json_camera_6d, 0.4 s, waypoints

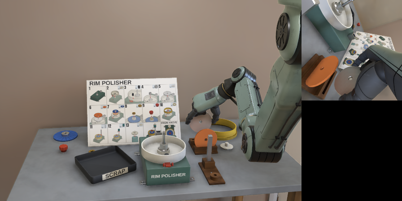R 208 83 1354, -3 64 77, -100 1 -5, 58, tips 19 6 149, 20 113 151, 8 54 76, -13 51 67. Base. Camera 643, 1 -94 -34
{"arm": {"position": [0.208, 0.083, 1.354], "rotation": [0.040, 0.768, -0.639, -0.999, 0.013, -0.047], "gripper": 0.058, "thumb": [0.019, 0.006, 0.149], "index": [0.020, 0.113, 0.151], "middle": [0.008, 0.054, 0.076], "ring": [-0.013, 0.051, 0.067]}, "base": [0.000, 0.000, 0.000]}

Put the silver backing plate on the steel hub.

{"arm": {"position": [0.185, 0.032, 1.307], "rotation": [-0.169, 0.483, -0.859, -0.985, -0.060, 0.160], "gripper": 0.044, "thumb": [0.020, 0.020, 0.149], "index": [0.020, 0.100, 0.152], "middle": [0.008, 0.054, 0.076], "ring": [-0.013, 0.051, 0.067]}, "base": [0.000, 0.000, 0.000]}
